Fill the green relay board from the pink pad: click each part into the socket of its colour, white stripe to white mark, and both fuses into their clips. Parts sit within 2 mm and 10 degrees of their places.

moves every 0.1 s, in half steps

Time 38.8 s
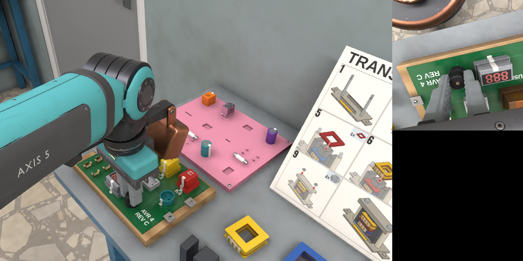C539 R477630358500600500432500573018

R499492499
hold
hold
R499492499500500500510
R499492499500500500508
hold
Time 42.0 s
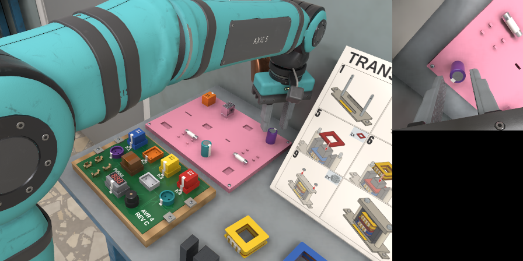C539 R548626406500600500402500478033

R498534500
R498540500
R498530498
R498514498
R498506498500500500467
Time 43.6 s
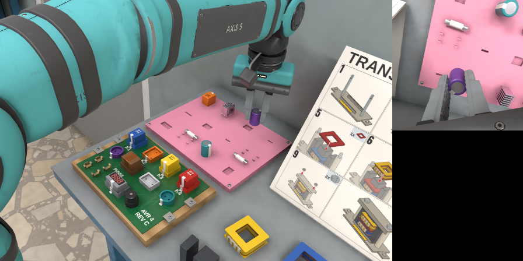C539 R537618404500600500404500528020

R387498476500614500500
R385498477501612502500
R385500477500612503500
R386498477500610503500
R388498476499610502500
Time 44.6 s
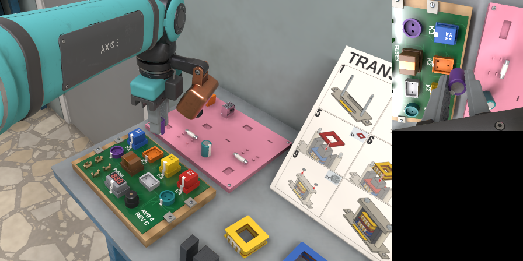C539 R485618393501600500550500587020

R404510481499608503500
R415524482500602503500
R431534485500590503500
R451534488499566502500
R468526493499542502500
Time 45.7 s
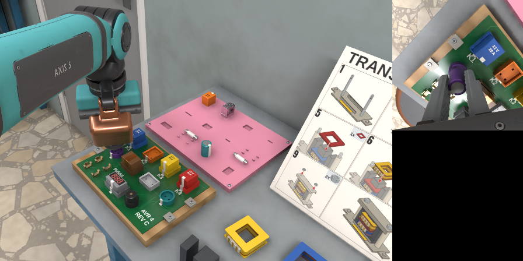C539 R465626390500600500597500522020

R500524498
R498530498
R498532498
R498534498
R498536498
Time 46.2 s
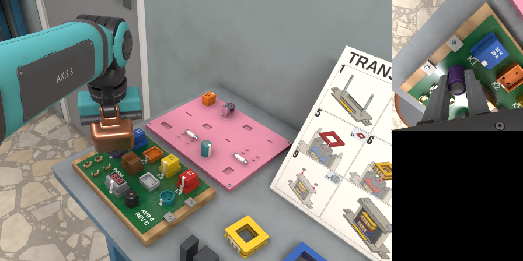C539 R465629390500600500597500522020

R498532498
R498516498
R498498498
R498494498
R498494498500502500500
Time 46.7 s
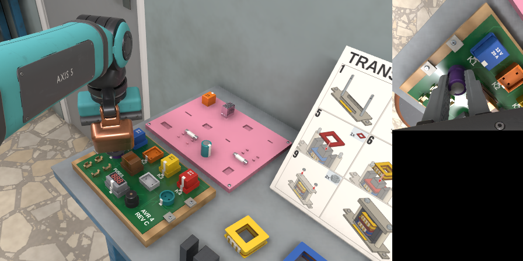C539 R465629390500600500597500522020

hold
hold
hold
R498494498500500500510
R498494498500500500508
hold
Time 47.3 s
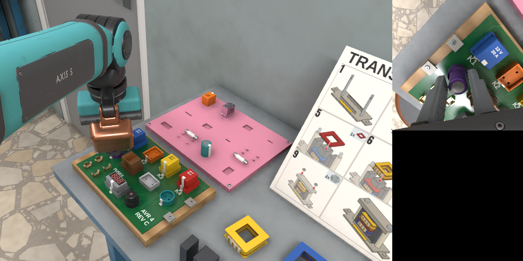C539 R465629389500600500598500522029

hold
R500486500
R500464498
R500450500
R502452500500498500500
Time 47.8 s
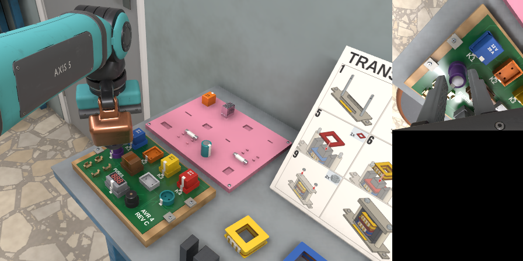C539 R465624390500600500598500522028

R512468513500494500500
R528482529500488500500
R549494553500482500500
R570498574500478500500
R584498591500474500500
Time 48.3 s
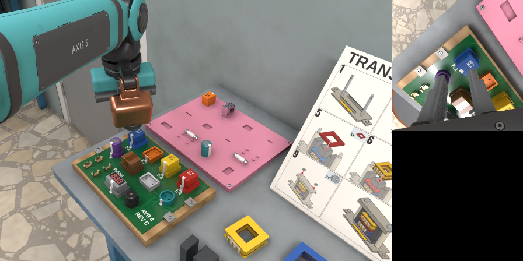C539 R473620398500600500595500531028

R596498599501472498500
R600498604501472498511
R601498604501472498500
R600498606501472498500
R600502606501472498500
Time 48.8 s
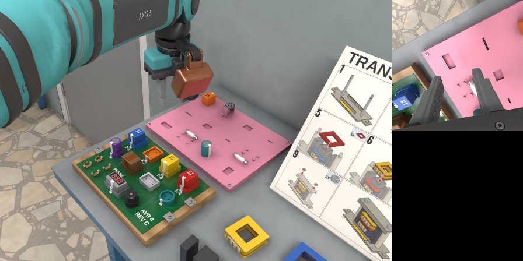C539 R495620421500600499586501551039

R597512599501472498500
R587526590501472498500
R569534569501476498500
R546532549501484498500
R528522526501490498500
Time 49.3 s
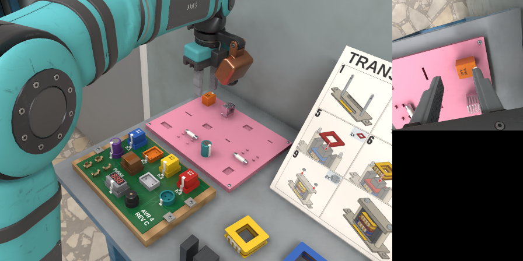C539 R513626440500600499574501567039

hold
hold
hold
hold
hold
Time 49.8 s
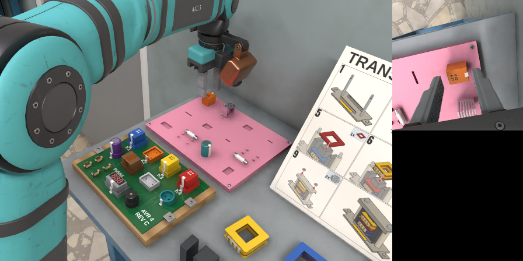C539 R514627442500600500573500568039

R500512497
R500526497501500501500
R500530497
R500522497
R499510499
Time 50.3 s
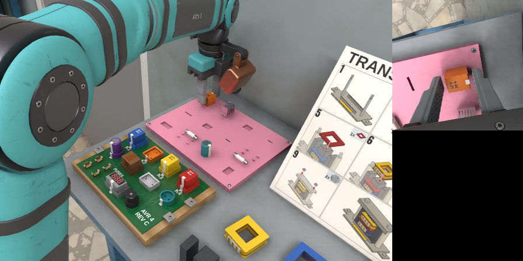C539 R514632442500600500573500568039

R499502499500500500461
hold
hold
hold
R501492496
R498468493500490500500
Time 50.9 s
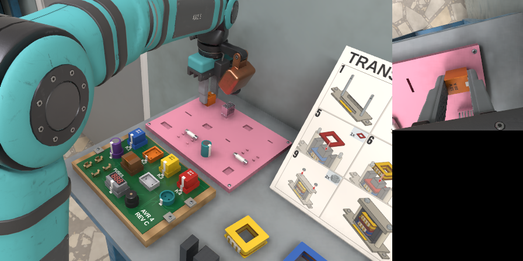C539 R514633442500600500573500568027

R494442486500474500500
R487434473500448500500
R478444460500424500500
R470468447500402500500
R462484434500386500500
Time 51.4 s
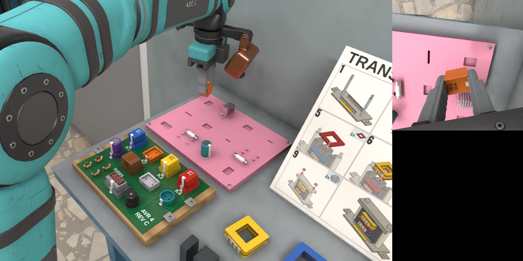C539 R511622436500600500537500593027

R458496422500378500500
R455496417500376500500
R453498414500376500500
R453498416500374498500
R454498417500374500500
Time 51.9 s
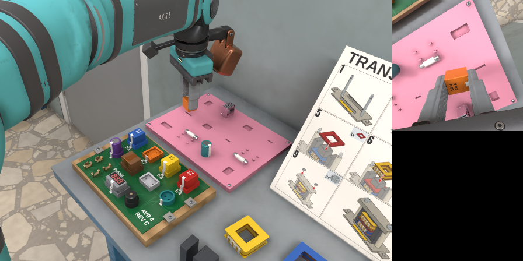C539 R501622418500600499445500584027

R452496416500374500500
R453498417500374500500
R452498416500374500500
R455498419500374500500
R457500423500376500500
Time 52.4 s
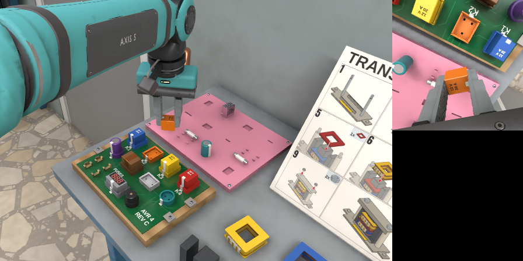C539 R491622402501600500401501511027

R463508434500386500500
R471516448500400500500
R479518464499426502500
R486516476499450502500
R492508487500474500500
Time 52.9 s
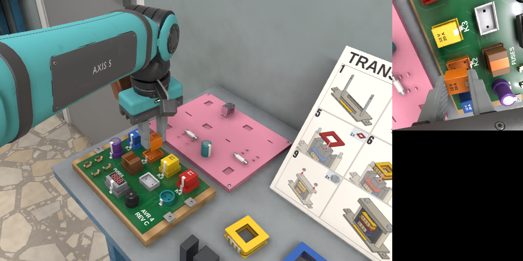C539 R484625389500600500423500436027

hold
R500498497
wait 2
R500498497
R500500497
R500506497
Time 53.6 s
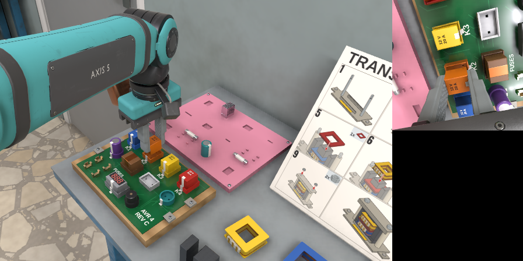C539 R484626389500600500427500432027

R500512497
R500522497499498501500
R500530497
R499538499
R499544499499500499500
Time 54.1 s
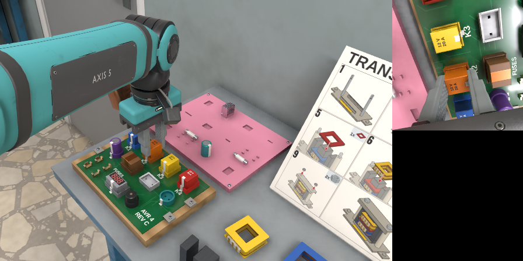C539 R484628388500600501427500432027

hold
R499532499
R499516499
R499498499
R499494499
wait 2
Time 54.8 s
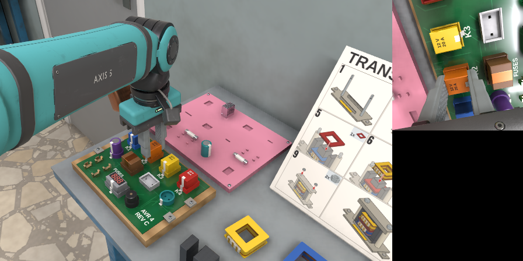C539 R484629388500600499427500432027

hold
R499494499500500500510
R499494499500500500507
hold
R500498497
R500486497
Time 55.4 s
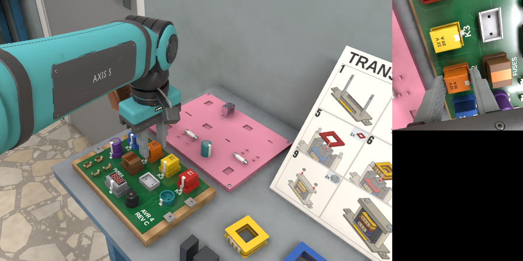C539 R484629388500600499427500432034

R500464497
R504450504
R516452515
R537468537
R563484562
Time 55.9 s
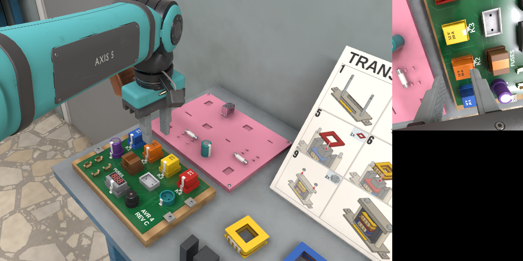C539 R487620391500600500427500432034

R583494584500500500506
R599498596
R604500603
R605500604
R602508601501502499500
